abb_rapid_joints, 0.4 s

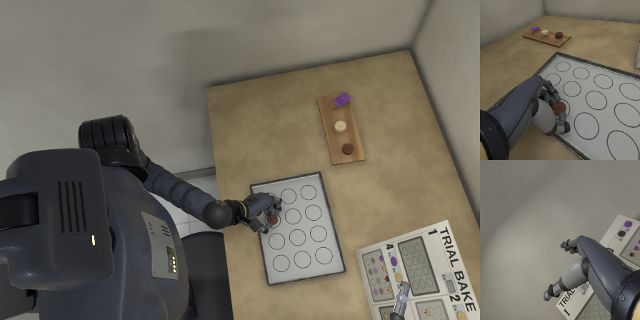R joints 6 38 -12 131 -28 -41 149, 556 -246 370, 81 56 17, 55 -83 11, 96, tips 15 -12 123, 21 106 124, 4 106 125, -13 107 122, -28 104 102. L joints -12 18 -45 127 -30 -81 100, 361 72 5, 28 -39 -88, -73 -68 7, 16, tips 17 -22 106, 18 -61 108, 6 -43 70, -10 -41 62, -21 -40 56. Torso joints 768. Camera 320 -185 1091, -1 40 -92, 95 -27 -12
T_ROB_R: MoveAbsJ [5.8,38.0,-11.9,131.2,-27.5,-41.5,149.1], vmax, fine, tool0;
T_ROB_R: g_MoveTo 96.0;
T_ROB_R: Set_thumb [14.9,-12.0,123.1];
T_ROB_R: Set_index [21.1,105.7,124.2];
T_ROB_R: Set_middle [3.9,106.3,125.3];
T_ROB_R: Set_ring [-12.5,106.7,121.6];
T_ROB_R: Set_little [-28.1,104.4,102.2];
T_ROB_L: MoveAbsJ [-11.8,18.2,-45.0,126.5,-30.4,-81.1,100.2], vmax, fine, tool0;
T_ROB_L: g_MoveTo 15.8;
T_ROB_L: Set_thumb [16.8,-21.6,106.4];
T_ROB_L: Set_index [18.0,-61.3,107.8];
T_ROB_L: Set_middle [6.3,-43.4,69.9];
T_ROB_L: Set_ring [-9.6,-41.1,62.1];
T_ROB_L: Set_little [-21.0,-39.6,55.8];
Set_torso [767.6];

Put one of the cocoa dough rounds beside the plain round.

T_ROB_L: g_MoveTo 18.0;
T_ROB_L: Set_thumb [16.8,-19.6,106.3];
T_ROB_L: Set_index [18.0,-63.4,107.9];
T_ROB_L: Set_middle [6.2,-43.5,70.1];
T_ROB_L: Set_ring [-9.7,-40.8,62.3];
T_ROB_L: Set_little [-21.1,-39.5,56.1];
